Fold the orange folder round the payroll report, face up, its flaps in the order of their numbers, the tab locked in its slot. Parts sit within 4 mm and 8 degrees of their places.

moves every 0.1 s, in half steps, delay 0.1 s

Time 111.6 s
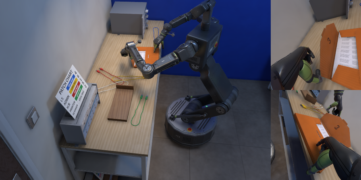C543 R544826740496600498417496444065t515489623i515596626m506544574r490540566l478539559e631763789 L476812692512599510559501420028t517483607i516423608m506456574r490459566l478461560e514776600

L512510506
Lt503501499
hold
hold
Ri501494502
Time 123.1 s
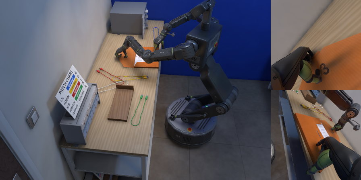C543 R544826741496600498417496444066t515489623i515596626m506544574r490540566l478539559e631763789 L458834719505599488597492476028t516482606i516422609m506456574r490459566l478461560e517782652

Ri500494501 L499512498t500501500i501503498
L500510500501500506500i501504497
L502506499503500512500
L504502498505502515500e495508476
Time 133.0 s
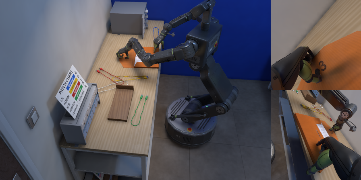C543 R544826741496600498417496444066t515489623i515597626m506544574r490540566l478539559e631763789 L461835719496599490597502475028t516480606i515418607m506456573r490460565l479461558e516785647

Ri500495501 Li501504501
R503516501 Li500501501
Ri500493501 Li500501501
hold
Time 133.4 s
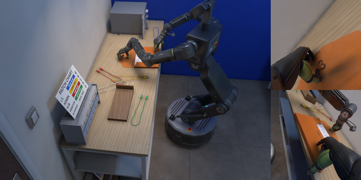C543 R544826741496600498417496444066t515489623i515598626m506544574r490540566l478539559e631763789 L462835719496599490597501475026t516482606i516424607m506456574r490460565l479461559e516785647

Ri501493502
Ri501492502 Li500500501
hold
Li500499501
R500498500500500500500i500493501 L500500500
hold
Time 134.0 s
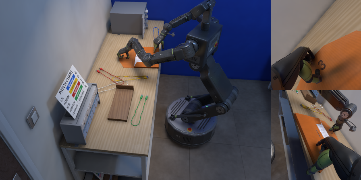C543 R544826741496600498417496444066t515489623i516597626m506544574r490540566l478539559e631763789 L462835719496599490597501475026t516482606i516425608m506456575r490460566l479461559e516785647

R499500498
Li500498501
Ri500498500 L501498497i500497501
R504506500503500496500 L501500497
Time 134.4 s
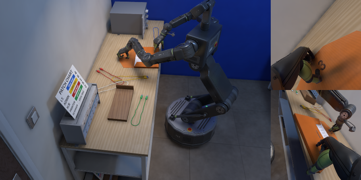C543 R544826741495600497417495444064t515489623i515593627m506544574r490540566l478539559e632763789 L461835719497599490597501475026t516482606i516425607m506456575r490460566l479461559e516785647

R506514499506500490500 L501500497
R509520500508500489500 L503502496
L501502497i499498500
hold
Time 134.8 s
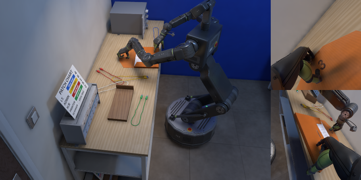C543 R544826741498600500417498444065t515489623i514596626m506544574r490540566l478539559e630762789 L462835719496599490597501475027t516482606i516423608m506456575r490460566l479461559e516785646

Ri502494502
Ri502493502
hold
hold
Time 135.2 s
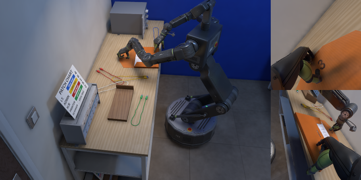C543 R545826741497600499417497444066t515489623i515597626m506544574r490540566l478539559e631763789 L462835719496599490597501475027t516482606i516423607m506456575r490460566l479461559e516785646

hold
Ri502494501 Li500500501
hold
hold
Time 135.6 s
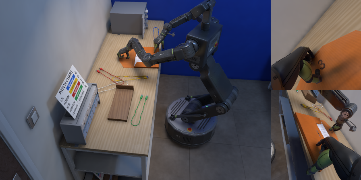C543 R544826741497600499417497444065t515489623i515596626m506544574r490540566l478539559e631763789 L462835719496599490597501475027t516482606i516423607m506456575r490460566l479461559e516785646

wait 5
Li499500501
Ri502494501
hold
hold
Ri502493502
R505520497
hold
hold
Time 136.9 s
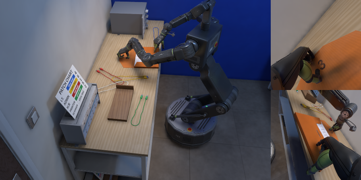C543 R544826741497600499417497444066t515489623i516596626m506544574r490540566l478539559e631763789 L462835719496599490597501475027t516482606i516424608m506456575r490460566l479461559e516785646

hold
Ri503495501
hold
Ri503496501
Ri502496501 Li499500500
hold
Ri502497501
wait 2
Ri502497500 L499498498500500504500i499500500
Ri502498500 L497496499503498510500i499500500
L488494499504500513500i500500499
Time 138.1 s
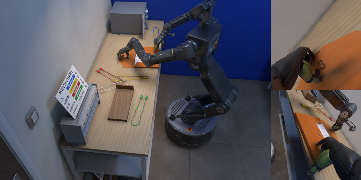C543 R545826741497600499417497444066t515489623i516597626m506544574r490540566l478539559e631763789 L462835719495599490597502475027t516482606i516423608m506456575r490460566l479461559e516786646

L478494500503502510500
L476490496497500495500t500501500
Ri502496501 L482486495494498478500i500500501
L487482495493500472500i500500501
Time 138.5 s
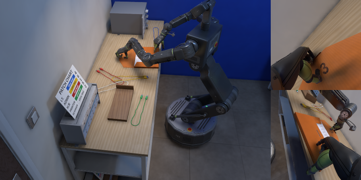C543 R545826741497600499417497444066t515489623i516597626m506544574r490540566l478539559e631763789 L458834719493599490597504475027t516482606i516424607m506456575r490460566l479461559e516785646

Ri501495501 L487482491495500471500t499505504i499494506
L492478470498504477500t499506506i499494507
R505520496505500491500i501494502 L501476451499506485500i499495505
Ri501493502 L505494442500508491500
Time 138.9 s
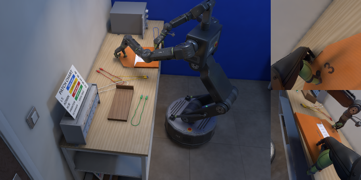C543 R544826741497600499417497444066t515489623i515597626m506544574r490540566l478539559e631763789 L456830715511598487595486474035t515487611i515418613m506456575r490460566l479461559e515779651

L511514448499508494500t500501501
Ri502494501 L509514469t500501501
L504504489499502498500
Ri503496501
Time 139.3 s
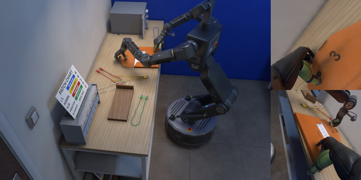C543 R544826741497600499417497444065t515489623i515596626m506544574r490540566l478539559e631763789 L458831706514598486594482470037t515489613i515417614m506456575r490460566l479461559e513782640

hold
Ri502496501
L500500500
Ri502496501
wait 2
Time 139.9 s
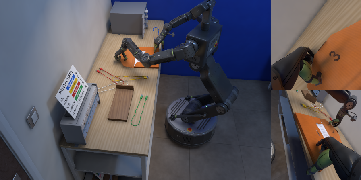C543 R544826741497600499417497444066t515489623i515596626m506544574r490540566l478539559e631763789 L458831706515598486593481470038t515489613i515417614m506456575r490460566l479461559e513782640

Ri502497501
hold
hold
Ri502497500
Ri502498500
hold
hold
Ri502497501
hold
Ri502496501
Ri502495501
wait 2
Ri502494502
hold
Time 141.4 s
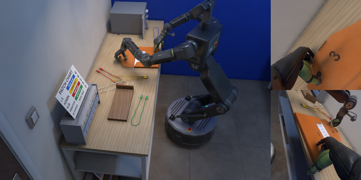C543 R544826741497600499417497444066t515489623i515597626m506544574r490540566l478539559e631763789 L458831706515598486593481470038t515489613i515417614m506456575r490460566l479461559e513782640

Ri502493502
hold
Ri502494501
Ri502495501
Ri502496501
hold
Ri502497501
hold
Ri502498500
hold
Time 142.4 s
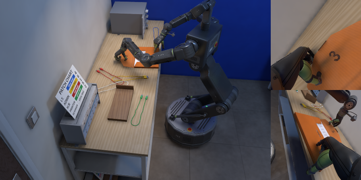C543 R544826741497600499417497444066t515489623i515596626m506544574r490540566l478539559e631763789 L458831706515598486593481470038t515489613i515417614m506456575r490460566l479461559e513782640

Ri502499500
hold
hold
Ri502498501
Ri502497501
hold
Ri502496501
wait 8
Ri502496501
hold
hold
hold
hold
hold
hold
hold
Ri502495501
hold
hold
hold
hold
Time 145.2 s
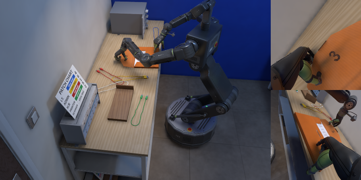C543 R544826741497600499417497444066t515489623i515597626m506544574r490540566l478539559e631763789 L458831706515598486593481470038t515489613i515417614m506456575r490460566l479461559e513782640

Ri502495501
hold
Ri502494501
hold
hold
Ri502493502
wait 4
Ri502494501
Ri502495501
hold
L504502498
Ri502495501 L510508497500504500500
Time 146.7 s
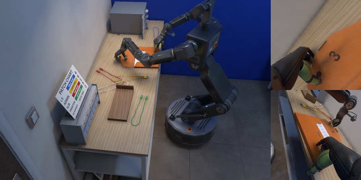C543 R544826741497600499417497444065t515489623i515596626m506544574r490540566l478539559e631763789 L458831706515598486593481470038t515489613i515417614m506456575r490460566l479461559e513782640

L519510498
L525506497
Ri502496501 L525494497502500504500
L516482497504502509500e496500473
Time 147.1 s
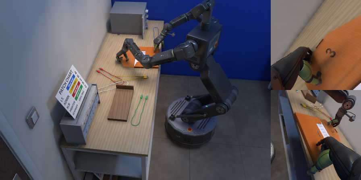C543 R544826741497600499417497444066t515489623i515596626m506544574r490540566l478539559e631763789 L461832706514598486593482468038t515489613i515417614m506456575r490460566l479461559e513783638

L512464497506500517500
L518448496509498522500
L529440495510498524500
L538432495507498523500
